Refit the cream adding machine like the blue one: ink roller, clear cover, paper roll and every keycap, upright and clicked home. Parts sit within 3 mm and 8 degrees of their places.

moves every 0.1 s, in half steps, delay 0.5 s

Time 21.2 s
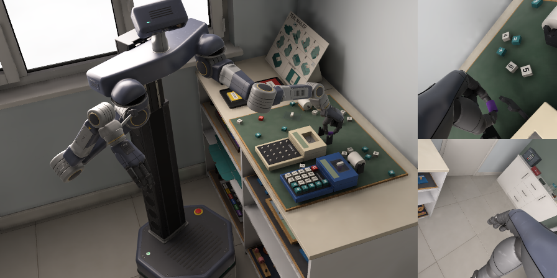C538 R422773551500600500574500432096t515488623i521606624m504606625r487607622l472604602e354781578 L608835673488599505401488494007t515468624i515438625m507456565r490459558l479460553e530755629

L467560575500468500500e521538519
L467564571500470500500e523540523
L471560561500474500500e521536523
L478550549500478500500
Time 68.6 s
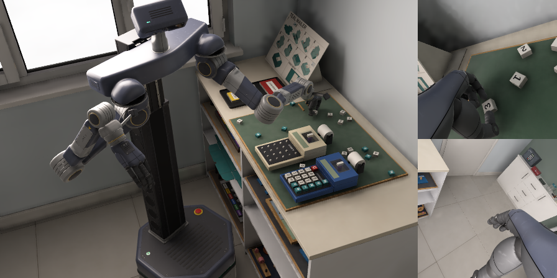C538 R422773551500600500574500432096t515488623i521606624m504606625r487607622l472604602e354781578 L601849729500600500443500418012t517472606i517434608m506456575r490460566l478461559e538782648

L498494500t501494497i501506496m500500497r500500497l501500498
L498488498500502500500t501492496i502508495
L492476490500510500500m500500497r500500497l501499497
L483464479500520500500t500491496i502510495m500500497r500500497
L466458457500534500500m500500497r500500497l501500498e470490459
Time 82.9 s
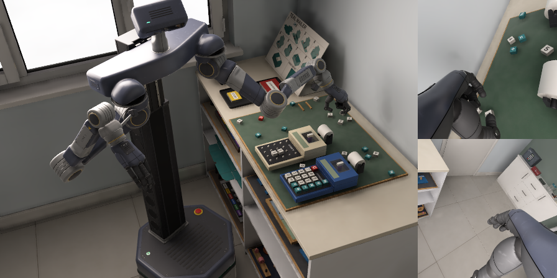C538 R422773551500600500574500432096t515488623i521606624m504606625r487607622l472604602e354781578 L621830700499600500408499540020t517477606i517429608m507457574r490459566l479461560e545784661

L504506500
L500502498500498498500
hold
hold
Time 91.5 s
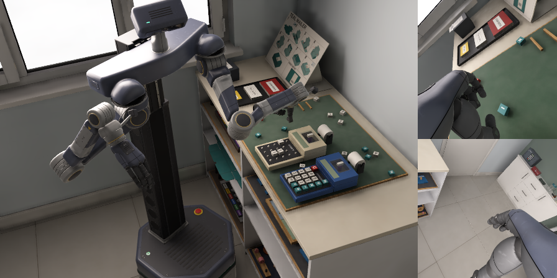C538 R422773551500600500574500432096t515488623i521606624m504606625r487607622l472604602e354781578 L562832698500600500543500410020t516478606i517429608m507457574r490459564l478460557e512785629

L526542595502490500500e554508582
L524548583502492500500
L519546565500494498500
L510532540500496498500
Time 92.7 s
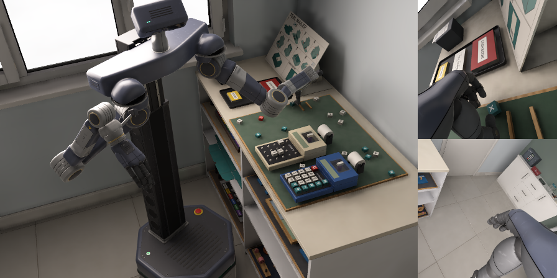C538 R422773551500600500574500432096t515488623i521606624m504606625r487607622l472604602e354781578 L577845749500600500558500419019t516478606i517429608m507457574r490460566l479461560e545787665

L498498500
hold
hold
hold
L500508500t501495500i501505500
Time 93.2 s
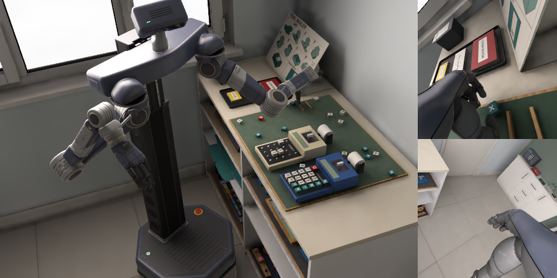C538 R422773551500600500574500432096t515488623i521606624m504606625r487607622l472604602e354781578 L577845749500600500559500419019t516478606i517429608m507457574r490460566l479461560e545787665

L502518500
L502518502i501505500
L500510502t500498500i500505500
L498504502t500498500i500505500
Lt500498500i500505500
Lt501497500i501506500
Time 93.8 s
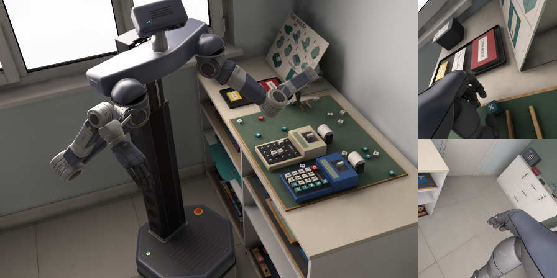C538 R422773551500600500574500432096t515488623i521606624m504606625r487607622l472604602e354781578 L577846749500600500559500419016t517476607i517432608m507457574r490460566l479461560e545787665

L500500500t500500499i500501499
Lt500498498i501503497m500500499r500500499l500500499
L500500500t500497498i501503497m500500497r500500498l500500498
L498496500t500496499i501505498r500500497l500500497
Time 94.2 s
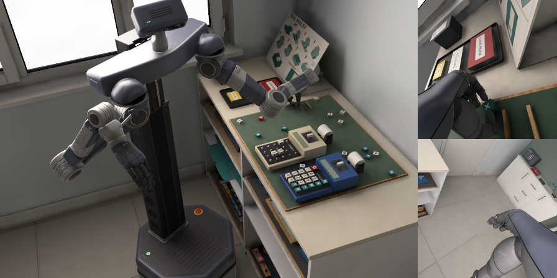C538 R422773551500600500574500432096t515488623i521606624m504606625r487607622l472604602e354781578 L578849749500600500559500419009t517472607i518438608m507457574r490460566l479461560e545788666

L498490500500502500500t500496499m500500497r500500497
L496480492500512500500t500496498i501507498m500500497r500500497l501500497
L493472478500522500500t500494497i501508497m500500497r500500497e484496457
L490470456500540498500e463502432
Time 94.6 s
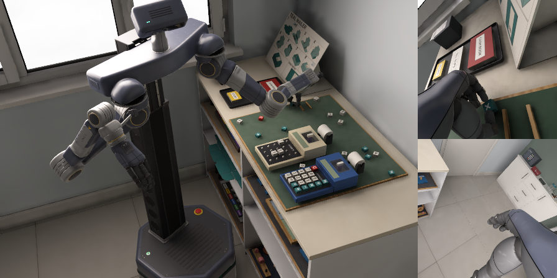C538 R422773551500600500574500432096t515488623i521606624m504606625r487607622l472604602e354781578 L578849749500600500559500419008t517471606i518439608m507457574r490460565l479461559e545788666

L485468439500558500500t500493496i501509495m500500497r500499498l500499498e438510415
L481466427500570500500e420512407
L478468419500578500500t500492496i502510495m500500497r500499498l500499498e410510414
L478468417500582500500e405510424
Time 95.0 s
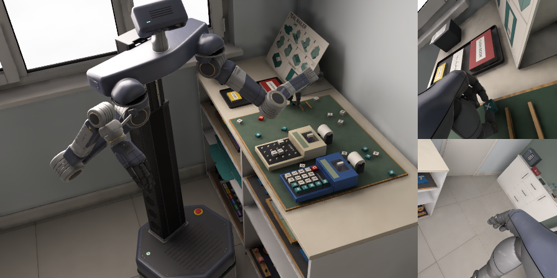C538 R422773551500600500574500432096t515488623i521606624m504606625r487607622l472604602e354781578 L577846747500600500554500416007t518470607i518439609m507457570r490460562l479461556e544788664

L478468417500582500500t500492495m500499497r499499498l500499498e403510440
L480470417500580502500e406512456
L480472417500580502500e411516472
L480480417500582502500m500499499r500499498l500499499
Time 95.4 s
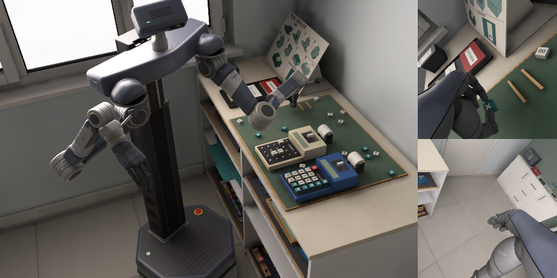C538 R422773551500600500574500432096t515488623i521606624m504606625r487607622l472604602e354781578 L574839733501600500512500401007t518470607i518439609m507457567r490459559l479460554e532789646

L480490417498582500500
L480496417498582500500
L482500417498582502500
L482502417498582502500
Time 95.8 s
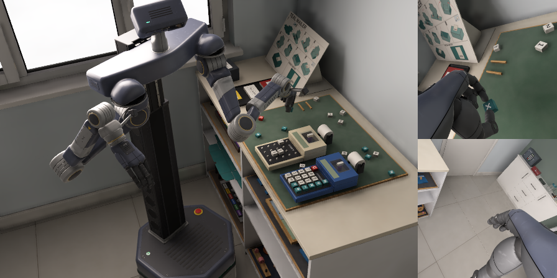C538 R422773551500600500574500432096t515488623i521606624m504606625r487607622l472604602e354781578 L571833717500600500459500409008t518470607i518439609m507456564r490458557l479459552e511792633

L480502417498582502500
L480502417498582502500
L480504417498582502500
L480506417498582502500e491526534
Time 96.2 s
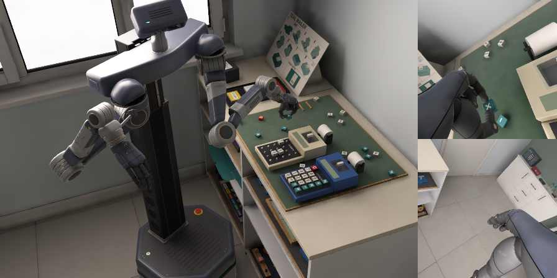C538 R422773551500600500574500432096t515488623i521606624m504606625r487607622l472604602e354781578 L566829696501600501410501455008t518470607i518439609m507455563r490457556l478458551e492799633

L480508417498582502500e501524532
L480514415498582502500e507524534
L480520417498580502500e511524532
L481522425498576502500e515518527
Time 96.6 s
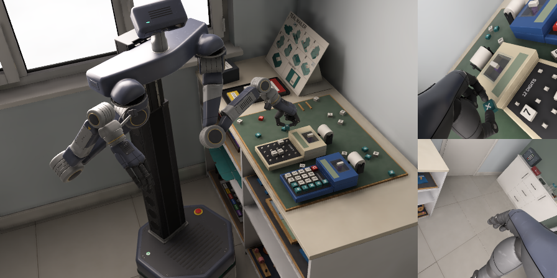C538 R422773551500600500574500432096t515488623i521606624m504606625r487607622l472604602e354781578 L562829677501600501401500515008t518470607i518439609m507455563r490457556l478458551e482807640

L483522435498566502500e517512519
L488522452498548502500
L493518472498530502500
L497512488498514502500
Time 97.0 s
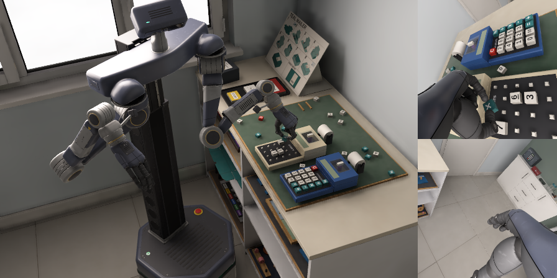C538 R422773551500600500574500432096t515488623i521606624m504606625r487607622l472604602e354781578 L558831659501600501428500570008t518470607i518439609m507455563r490457556l478458551e480812648

L500506498
L500502502500500500500
hold
hold
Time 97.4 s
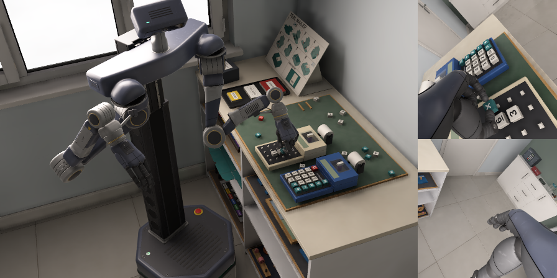C538 R422773551500600500574500432096t515488623i521606624m504606625r487607622l472604602e354781578 L555835646501600501462500593008t518470607i518439609m507455563r490457556l478458551e483815652

hold
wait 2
L500500504
hold
hold
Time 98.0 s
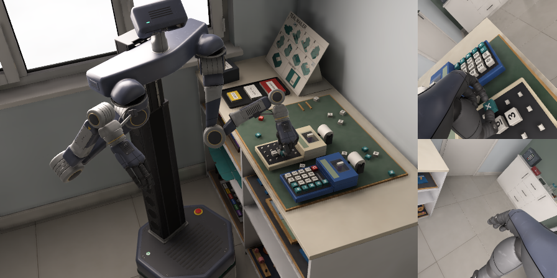C538 R422773551500600500574500432096t515488623i521606624m504606625r487607622l472604602e354781578 L555837644500600500468500595008t518470607i518439609m507455563r490457556l478458551e483816653

hold
L502504502500504500500
L502510502
L502512502500504500500
L500510502
L500508502
L500506502
L500506504
L500506504
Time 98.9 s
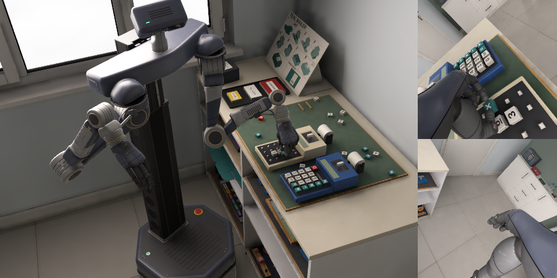C538 R422773551500600500574500432096t515488623i521606624m504606625r487607622l472604602e354781578 L555838645500600500470500595008t518470607i518439609m507455563r490457556l478458551e484816653

hold
hold
hold
Lt500495497i501506497
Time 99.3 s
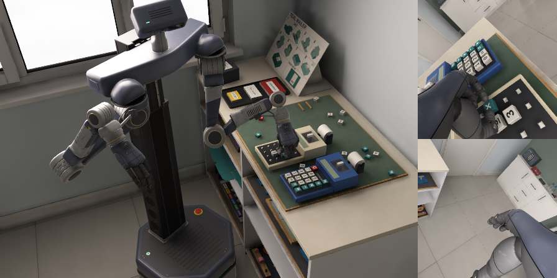C538 R422773551500600500574500432096t515488623i521606624m504606625r487607622l472604602e354781578 L555840644500600500471500596008t518470607i518439609m507455563r490457556l478458551e483816654

L500498502t500499500i500501500
L500494502t500502500i500499500
L502488504t500503501i500497500
L504484506t500505500i500496499
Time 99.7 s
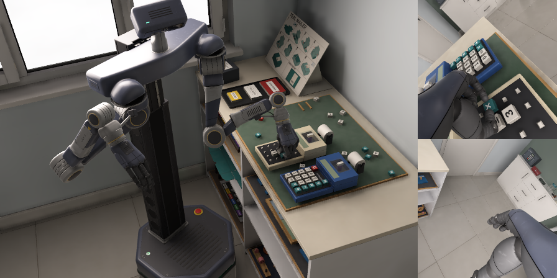C538 R422773551500600500574500432096t515488623i521606624m504606625r487607622l472604602e354781578 L555840644500600500471500596008t518470607i518439609m507455563r490457556l478458551e483817655

L509478512498498500500t499508500i499491499m500501505r500502503l500501501
L525462523498492500500t499505499m500502507r500502506l501502505e543484476
L544446538500486500500m500502507r500501505l500502504e571474469
L560444553500482500500m500500506r500500503l501502504e591470474
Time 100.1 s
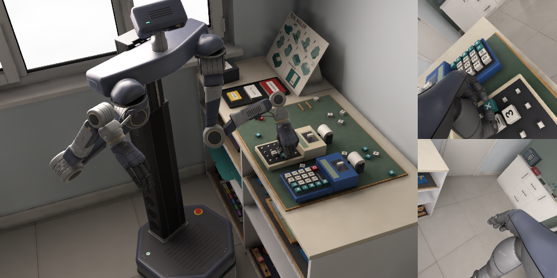C538 R422773551500600500574500432096t515488623i521606624m504606625r487607622l472604602e354781578 L555840644500600501471499596008t518470607i518438609m507455563r490457556l478458551e483816654

L571454565500480500500m500500504r500500502l500501504e597466486
L577472569500478500500m499499503r500500502e592468498
L579488571500476500500r500500502e582472508
L579496571500476500500m500500501r500500502l501500502e575476517
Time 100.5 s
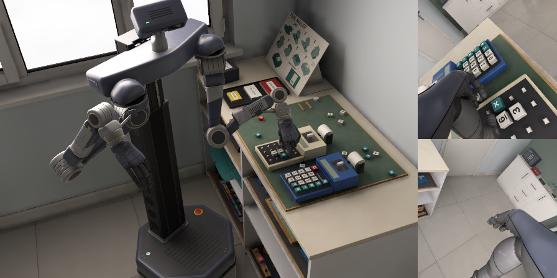C538 R422773551500600500574500432096t515488623i521606624m504606625r487607622l472604602e354781578 L557836646500600500469500595018t517477607i518432608m507456565r490459557l478459551e489815652

L579498569500476498500r500500502e569474521
L577500569500476498500r500500502e563474525
L577500569500476498500e561472529
L579504569502476498500r500501501e557472532
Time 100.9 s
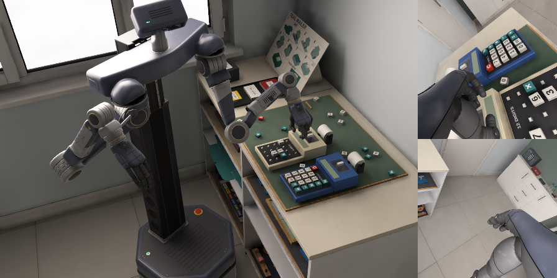C538 R422773551500600500574500432096t515488623i521606624m504606625r487607622l472604602e354781578 L573825659500600500455500589020t517478607i517429608m506457573r490459563l478461558e509808648

L579512569502476500500e554474536
L577528569500476500500e546478540
L577542567500476498500e538482544
L577556567500476498500e534486549
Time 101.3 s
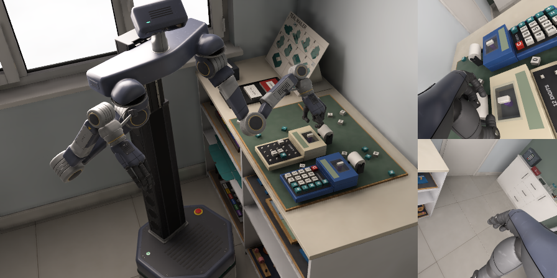C538 R422773551500600500574500432096t515488623i521606624m504606625r487607622l472604602e354781578 L590824674500600499439500579020t517478607i517429608m506456574r490459565l479461560e525802653

L575564563500476498500e530488553
L564562553500480498500e524488549
L550552542502484498500
L531534525502490496500
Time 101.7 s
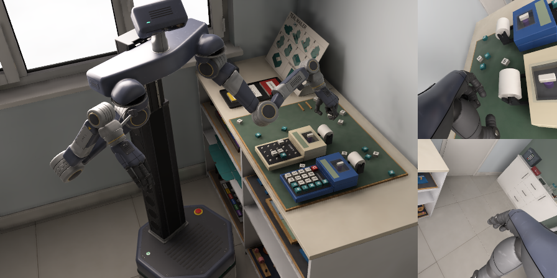C538 R422773551500600500574500432096t515488623i521606624m504606625r487607622l472604602e354781578 L605826687499600500428499569020t517478607i517429608m506457574r490460566l479461560e537796661

L515518511500494496500
hold
hold
L498500498500500500500
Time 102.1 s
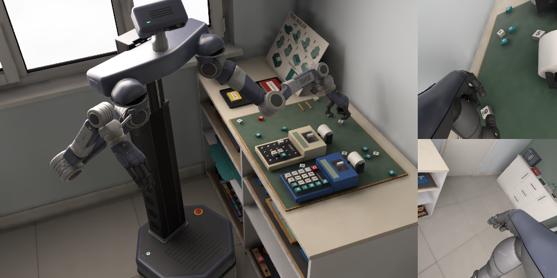C538 R422773551500600500574500432096t515488623i521606624m504606625r487607622l472604602e354781578 L623840703499600500416499554020t517478607i517429608m506457574r490460566l479461560e545792673

hold
hold
hold
hold
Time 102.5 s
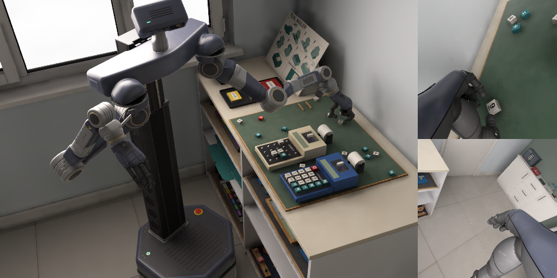C538 R422773551500600500574500432096t515488623i521606624m504606625r487607622l472604602e354781578 L628845707500600500413500550020t517478607i517429608m506457574r490460566l479461560e546791678

hold
L498498498
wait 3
L500508502t500495500i500505500
L500518502
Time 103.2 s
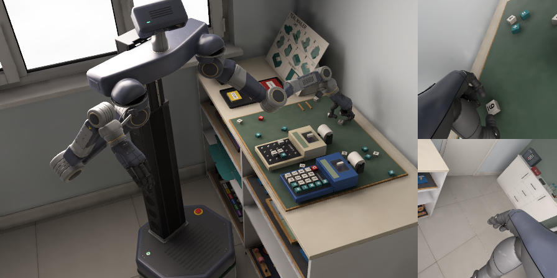C538 R422773551500600500574500432096t515488623i521606624m504606625r487607622l472604602e354781578 L628845707500600500413500550020t517478607i517429608m506457574r490460566l479461560e546792677

L500518502i500505500
L500510502i501505500
L498504502t501499500i501505500
Lt501498500i501505500
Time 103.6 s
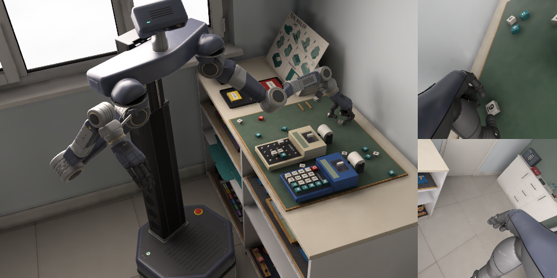C538 R422773551500600500574500432096t515488623i521606624m504606625r487607622l472604602e354781578 L628845706500600500413500550020t517478607i517429608m506457574r490460566l479461560e546792677

Lt500497500i500505500
Lt500496500i500505500
Lt500499499i500502499
L500498500t500496497i501505496m500500498r500499498l500499498
